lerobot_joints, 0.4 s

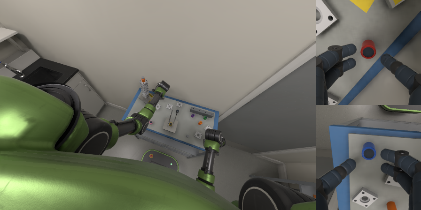R joints 1 -19 116 -39 -88 -103, 349 -296 75, -1 0 -100, -17 99 0, 35, tips 0 -27 145, 12 26 146, -12 25 147. L joints -7 21 69 -27 -59 -136, 648 192 63, 0 0 -100, 87 50 0, 35, tips 0 27 145, 12 -25 147, -12 -25 147. Torso joints 772. Base. Camera 95 22 910, 46 17 -87, 34 -94 0
{"right_j1.pos": 1.3, "right_j2.pos": -19.3, "right_j3.pos": 115.9, "right_j4.pos": -39.0, "right_j5.pos": -88.3, "right_j6.pos": -102.9, "right_grip.pos": 28, "right_thumb_x.pos": 0.0, "right_thumb_y.pos": -26.8, "right_thumb_z.pos": 145.4, "right_index_x.pos": 11.5, "right_index_y.pos": 25.7, "right_index_z.pos": 146.3, "right_middle_x.pos": -11.5, "right_middle_y.pos": 25.5, "right_middle_z.pos": 146.7, "left_j1.pos": -7.2, "left_j2.pos": 20.5, "left_j3.pos": 69.4, "left_j4.pos": -26.7, "left_j5.pos": -59.0, "left_j6.pos": -135.6, "left_grip.pos": 28, "left_thumb_x.pos": 0.0, "left_thumb_y.pos": 26.6, "left_thumb_z.pos": 145.2, "left_index_x.pos": 11.5, "left_index_y.pos": -25.4, "left_index_z.pos": 146.5, "left_middle_x.pos": -11.5, "left_middle_y.pos": -25.5, "left_middle_z.pos": 146.5, "t1.pos": 771.6, "forward.pos": 0.0, "left.pos": 0.0, "turn_left.pos": 0.0}

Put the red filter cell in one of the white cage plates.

{"right_j1.pos": 1.4, "right_j2.pos": -19.3, "right_j3.pos": 116.0, "right_j4.pos": -39.0, "right_j5.pos": -88.2, "right_j6.pos": -102.9, "right_grip.pos": 28, "right_thumb_x.pos": 0.0, "right_thumb_y.pos": -27.1, "right_thumb_z.pos": 145.3, "right_index_x.pos": 11.5, "right_index_y.pos": 25.7, "right_index_z.pos": 146.3, "right_middle_x.pos": -11.5, "right_middle_y.pos": 25.6, "right_middle_z.pos": 146.7, "left_j1.pos": -7.0, "left_j2.pos": 21.3, "left_j3.pos": 63.1, "left_j4.pos": -28.3, "left_j5.pos": -54.0, "left_j6.pos": -132.7, "left_grip.pos": 28, "left_thumb_x.pos": 0.0, "left_thumb_y.pos": 26.6, "left_thumb_z.pos": 144.8, "left_index_x.pos": 11.5, "left_index_y.pos": -25.4, "left_index_z.pos": 147.2, "left_middle_x.pos": -11.5, "left_middle_y.pos": -25.4, "left_middle_z.pos": 147.2, "t1.pos": 771.6, "forward.pos": 0.0, "left.pos": 0.0, "turn_left.pos": 0.0}
